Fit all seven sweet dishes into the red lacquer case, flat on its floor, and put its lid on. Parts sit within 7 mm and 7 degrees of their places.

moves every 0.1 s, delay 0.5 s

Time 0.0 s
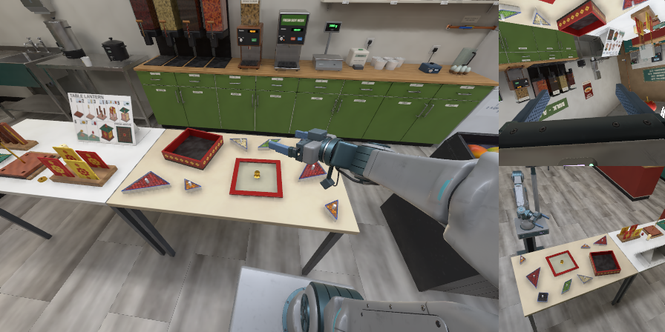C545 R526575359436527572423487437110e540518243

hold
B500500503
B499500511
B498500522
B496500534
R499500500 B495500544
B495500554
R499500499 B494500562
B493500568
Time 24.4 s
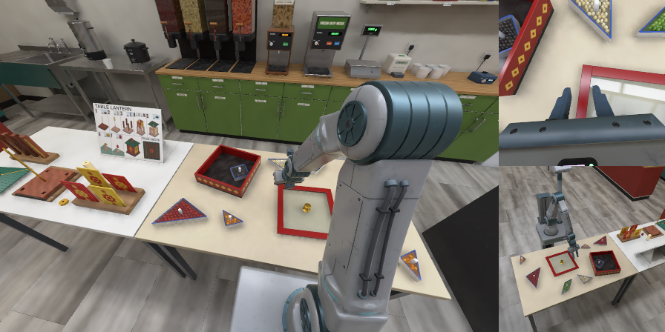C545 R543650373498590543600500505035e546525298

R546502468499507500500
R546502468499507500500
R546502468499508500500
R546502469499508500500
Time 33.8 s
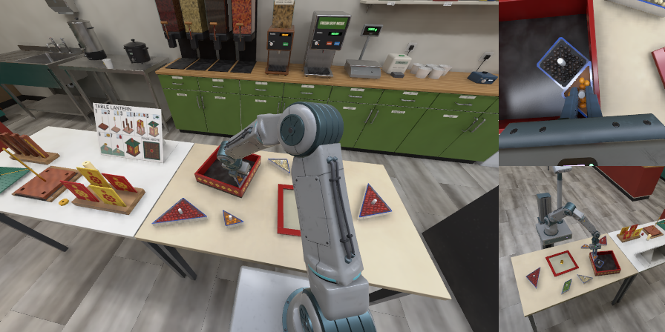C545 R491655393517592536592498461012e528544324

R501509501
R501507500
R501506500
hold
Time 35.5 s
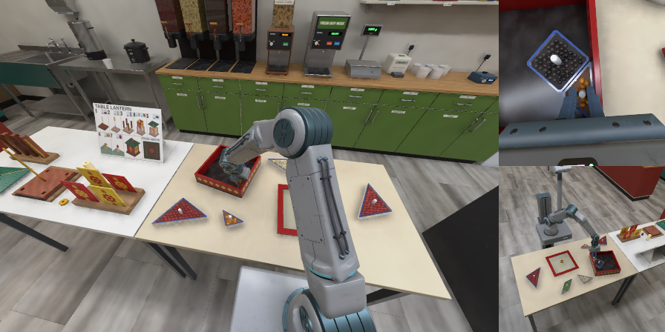C545 R492660394517592536592498461016e526546326

R491503458501482500500e500484477
R491506458500482500500
R491506458500482500500
R492506458500482501500
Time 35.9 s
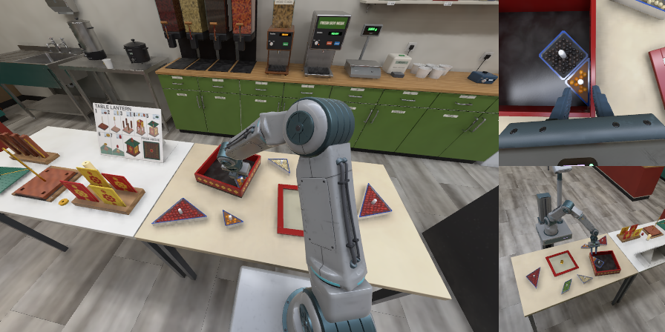C545 R490650385512592539597499474034e530537317

R492507458501482501500
R492507458501483501500
R492506460500485500500
R494505469500490500500
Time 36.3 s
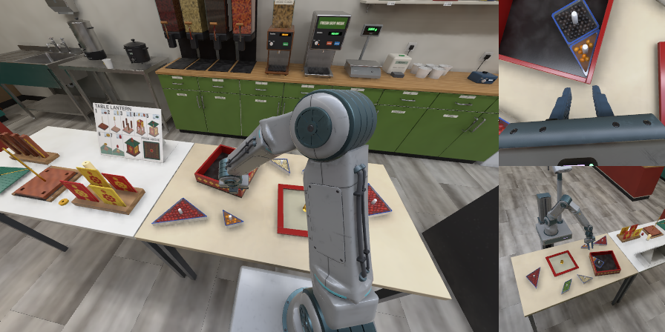C545 R486652367501591541600499500034e530531307

R496504479500495500500
R498502489
hold
hold
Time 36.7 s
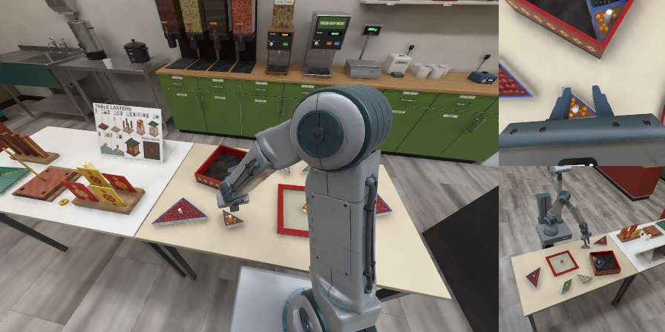C545 R482654350490591541597500525034e528527299

hold
R499509501499498500500
R498518501500496500500e499511523
R498523502500496500500e499515529
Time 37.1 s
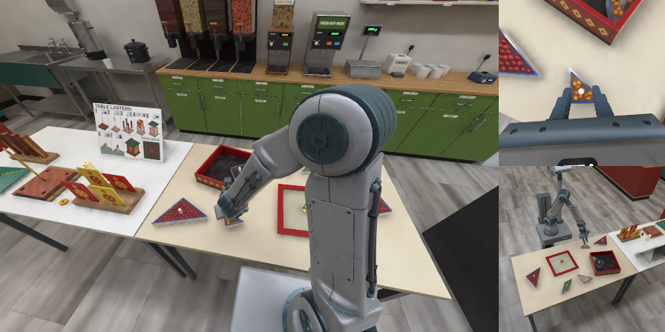C545 R481655344488590541596500529034e527526297

R499521502500497501500e498515526
R499516501e498512520
R500511500e499509514
R500506500e500505507
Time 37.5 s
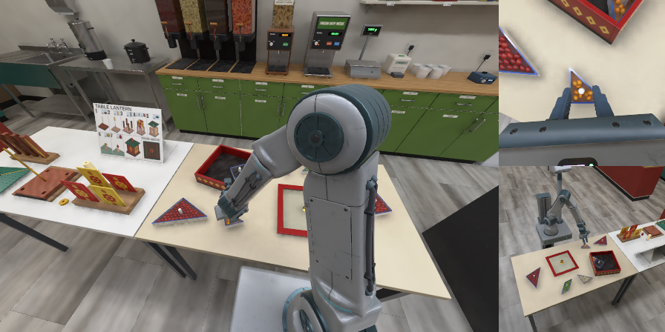C545 R481659344487591540595500532034e526528302

Re500502502
hold
R500499500500500500466
hold
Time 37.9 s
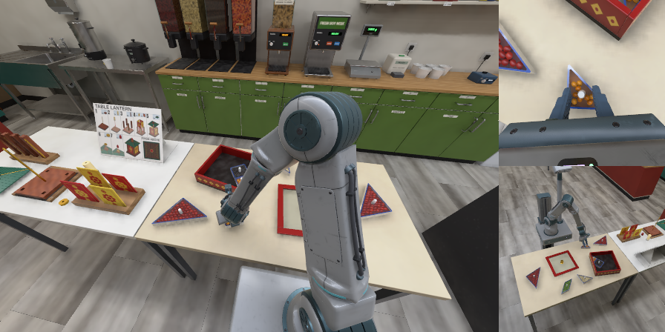C545 R480666345485591540594500535034e526534310

hold
hold
R500499500
R500492500
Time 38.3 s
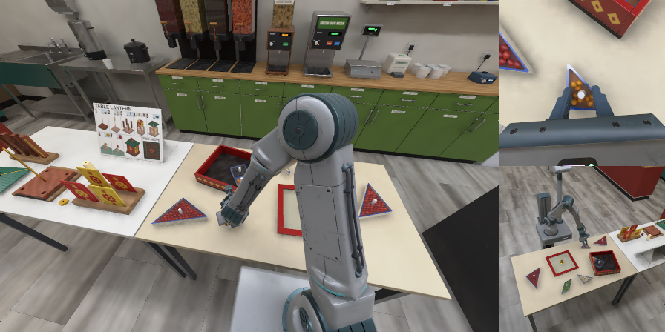C545 R480667345485591540594500535020e526534311

R501483500
R501470502500500499500
R500460507
R498460522500499500500
R498467538500498501500
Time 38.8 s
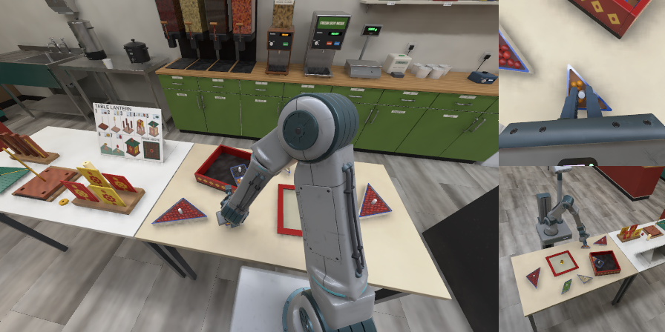C545 R480666345485591539594501535012e526533309

R499479549500497501500
R499488552500497500500
R498495554501497500500e517518537
R498499555501497500500
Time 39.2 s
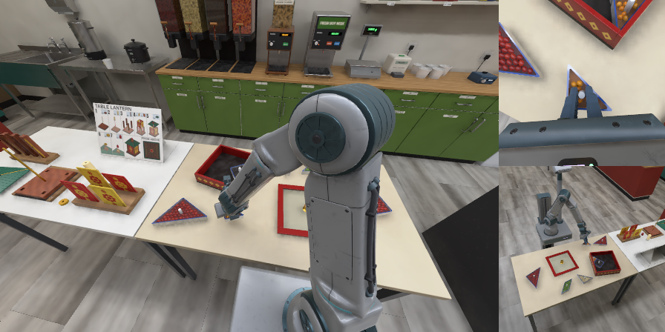C544 R480651349486591540594500535012e528525296

R499501555501497500500
R498501554500497500500
R498501553500497500500
R498501554
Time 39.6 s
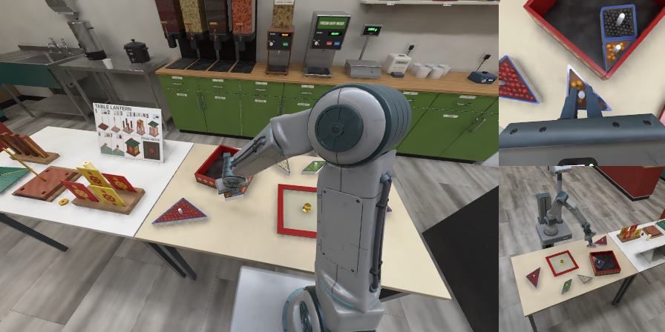C545 R480645370484591539592500538012e536530307

R499501554501498500500
R498501553501497500500e506536531
R498501551e504537529
R499501547501498501500e499534525
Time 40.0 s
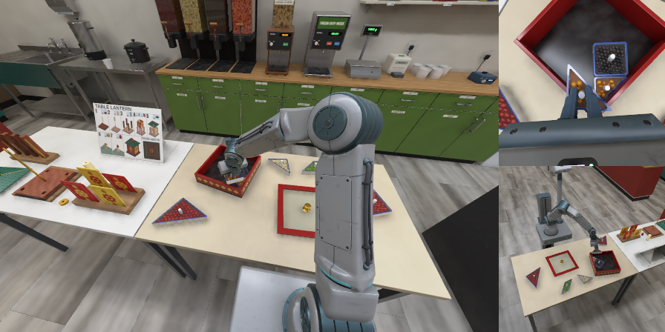C545 R479646393482591537590500543012e542541322

R499501536e496526518
R499500524
R499499511
hold
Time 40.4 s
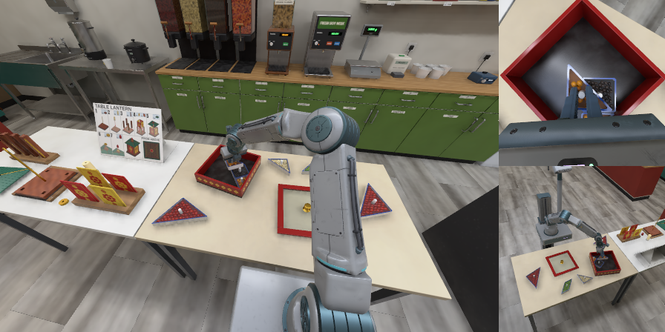C545 R479647416481591537589500545012e544556336

hold
hold
hold
R500503502
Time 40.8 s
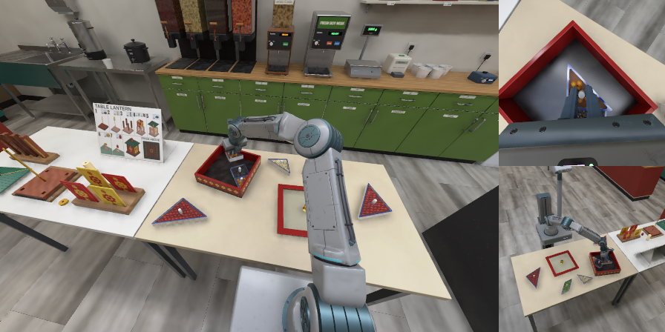C545 R478647427480591537588500547012e543565341

R499507503499500500500
R499510502
R499510501
R500509500
R500510500
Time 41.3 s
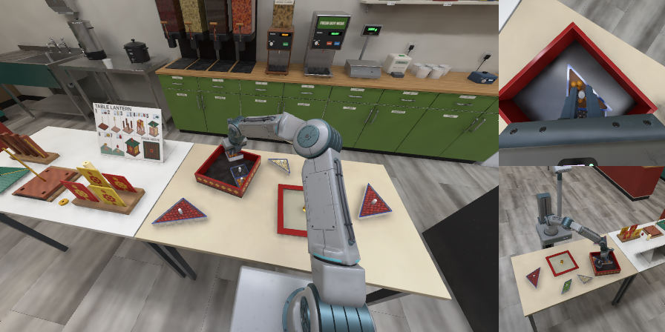C545 R478648427480591537588500547012e543565341

R500511499
R500511499
R500511499
R500511500
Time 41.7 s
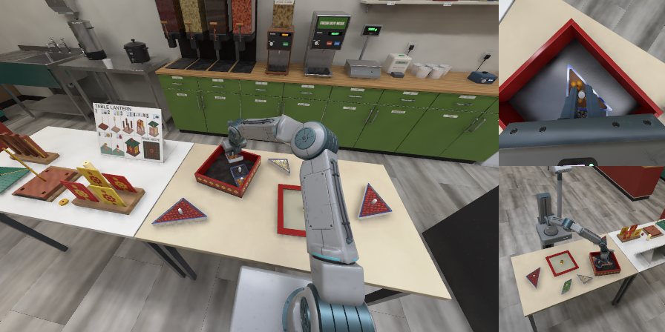C545 R478652428480591537588500547012e542568343

R501511499
R501510498
R501510497
R501509498
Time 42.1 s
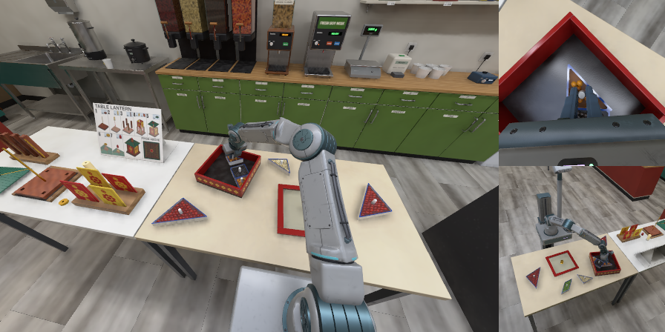C545 R478657428480591537588500547012e541569344

R501508499
R501506500
R500503500
hold
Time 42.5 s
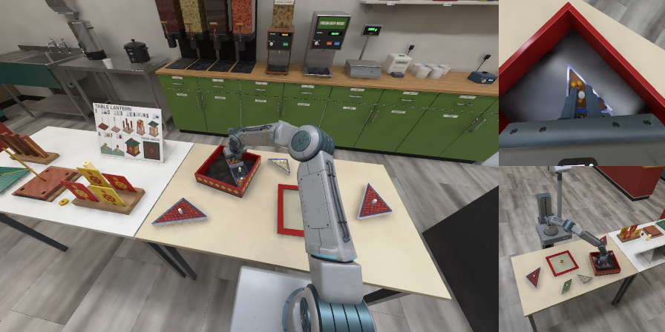C545 R478661427480591537588500547012e541571344

hold
R500501500500500500510
R500501500500500500508
hold
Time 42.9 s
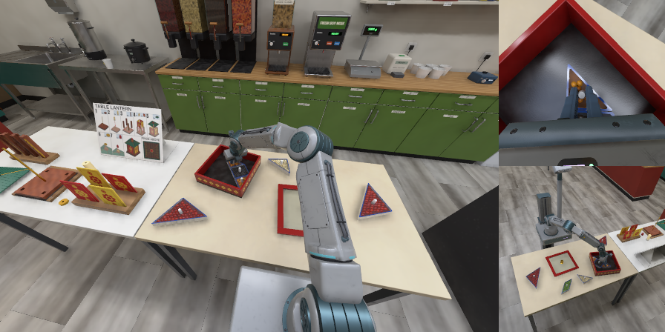C545 R478664427480591537588500547012e540572345

hold
R500494500
R500486500
R503475500e507490495
R506468499e511486493
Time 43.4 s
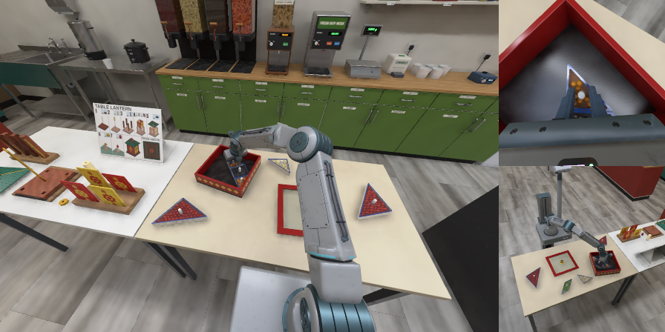C545 R478664427480591537588500547020e540572345

R519469499500499500514e518484491
R535478499501497500500e530485490
R547489499501495500500
R552497499501494501500
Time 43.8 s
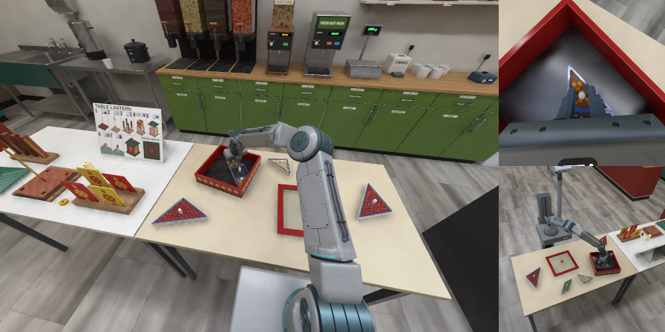C545 R478661427480591537588500547020e541569344

R552502498501494501500
R552503498501494501500
R552503499501494500500e544507490
R552503499501494501500
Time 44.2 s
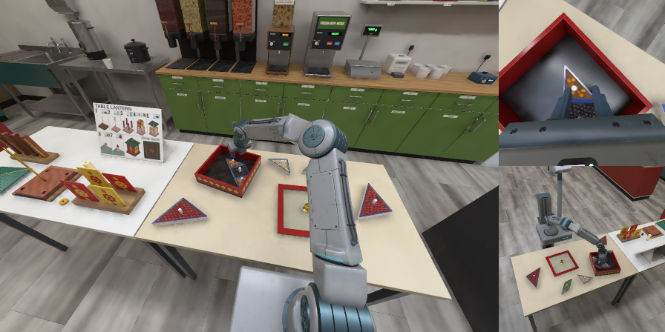C545 R489650427479591537587500549034e553563340

R552504498501494501500
R552503498501494501500
R551503499501494501500
R552504499501494501500
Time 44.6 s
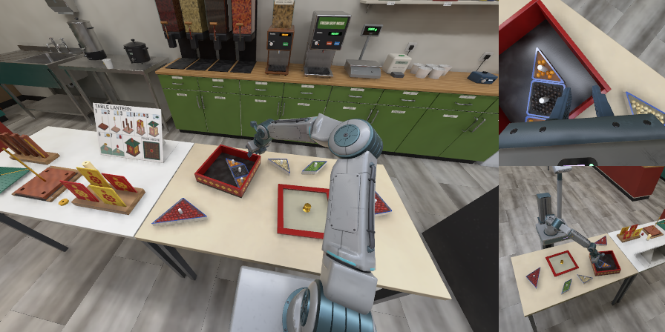C545 R511650426475590536582500557034e571564335

R553503498501494500500
R552502498501494501500e534521485
R551503498501494501500e532524486
R552504499501494501500
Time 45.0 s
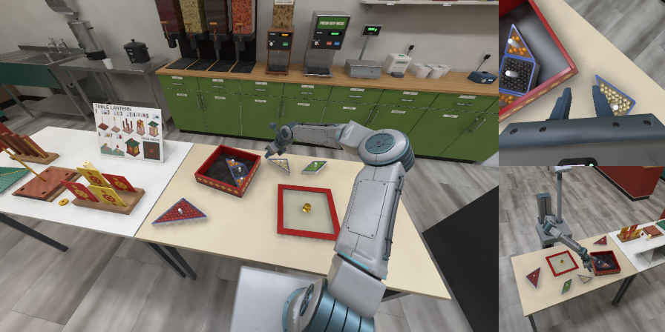C545 R533651425471589535577500564034e588569330

R552503498501494501500
R552503498501494501500
R550503498501494501500
R547504499501495500500
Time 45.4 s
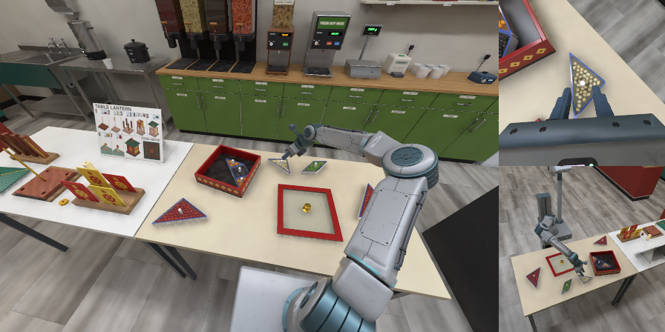C545 R555653424466588534571500571034e603577323

R539503499
R528502499500499500500
R516501499
R507500500
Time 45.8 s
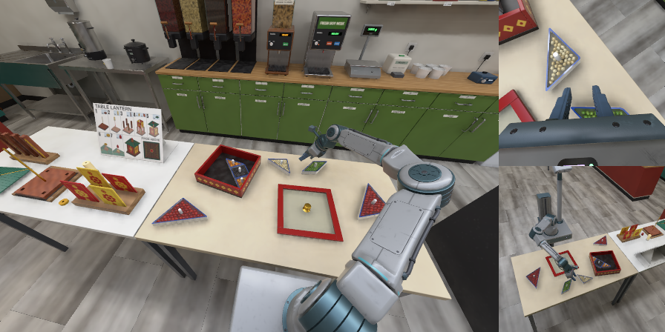C545 R577654423462587532564500577034e611586319

hold
hold
hold
R498510500499498498500e499507503
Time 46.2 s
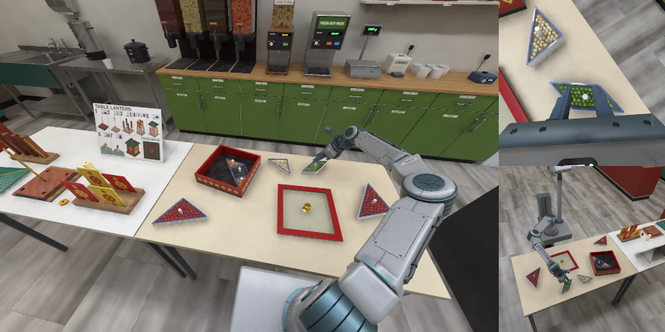C545 R591655422460587531561500579034e613590317

R497519500498496497500
R498524500498496498500
R499522500499498498500
R499518499
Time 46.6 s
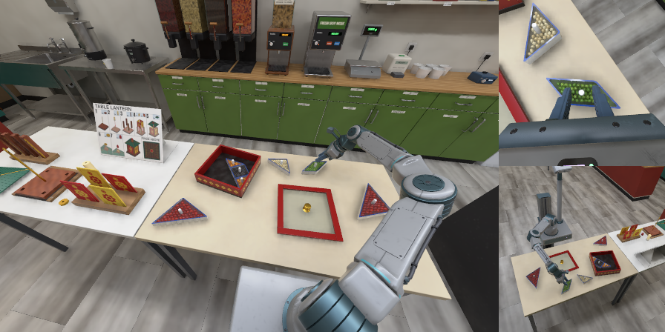C545 R592655422460587530561500579034e613590317

R499512500
R500506500
hold
hold
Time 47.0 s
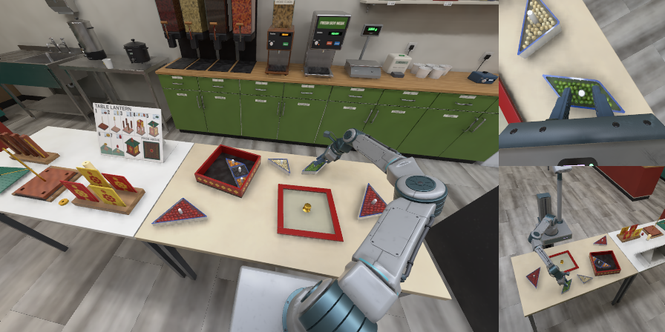C545 R591664422462589527557500582034e612595320

R500500500500500500466
hold
hold
hold
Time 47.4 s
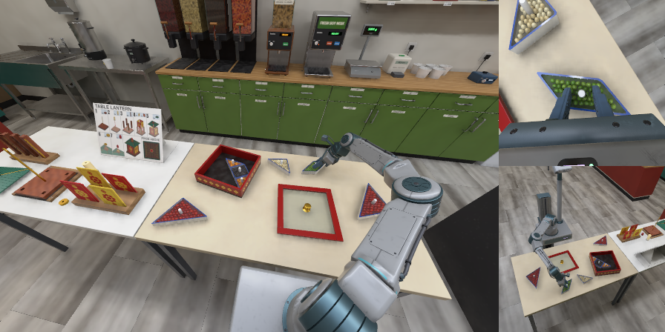C545 R591667422462589527557500582034e612596320

R500496500
R500488500
R498475500
R496462500
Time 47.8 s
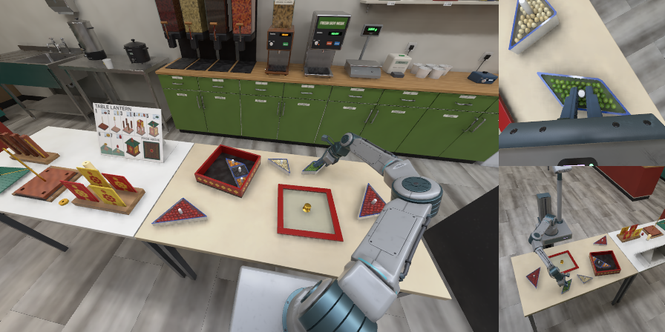C545 R591667422462589527557500582013e612596321

R486458502500503500500
R470462505500508501500e491472499
R456472507500513500500e488472501
R450482508500515500500e482470504
R447491509500516501500e476471509
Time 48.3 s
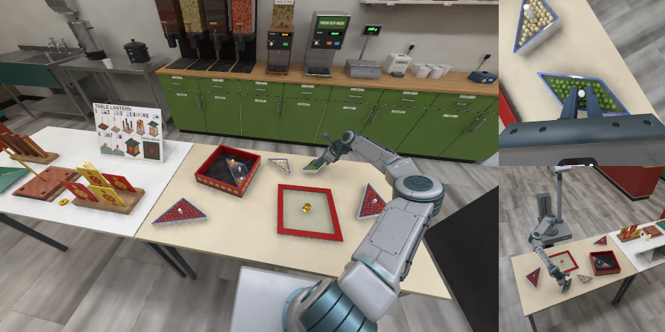C545 R591660422463589527557500582013e611591320

R447496509500517501500e472474512
R447499509500517500500e467475514
R447500508500517500500
R446501508500517500500
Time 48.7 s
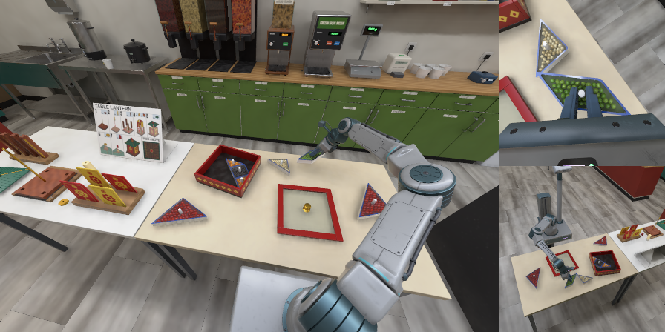C545 R577646424467589532568500573013e606578320

R447501508500517501500
R447500508500517501500
R447500508499517500500e448488516
R447500508499517500500e446493515
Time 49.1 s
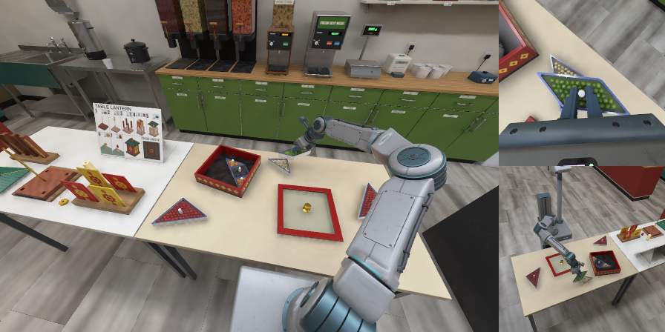C545 R555645429475589539584500554013e592567326

R448501508500517500500e445497513
R447501507500517500500e445501512
R447500507500517500500e446506512
R448501507500517500500e447512511
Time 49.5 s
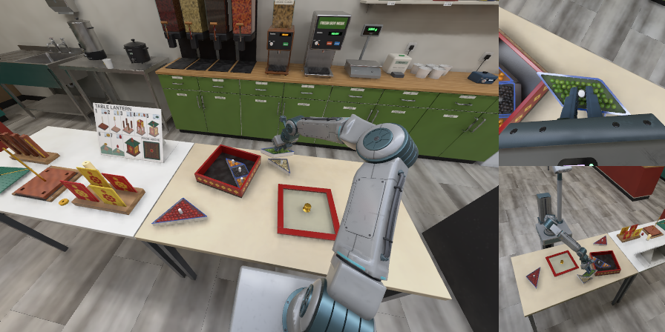C545 R533646432485589544595500532013e570560333

R448501508500517500500
R449501507500515500500
R451501506500512500500
R459501505501508501500
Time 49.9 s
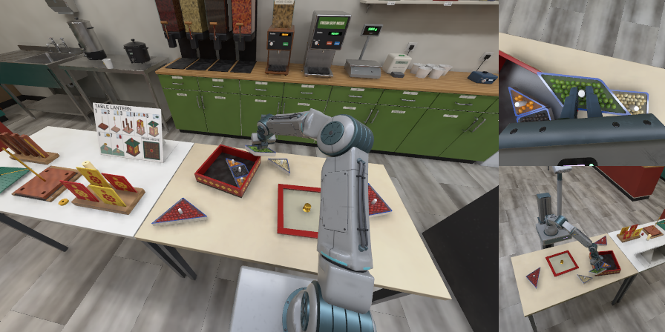C545 R510647436497589546600500507013e547560339

R470500504501504501500
R484499503
R494499501
R499499500500500500500
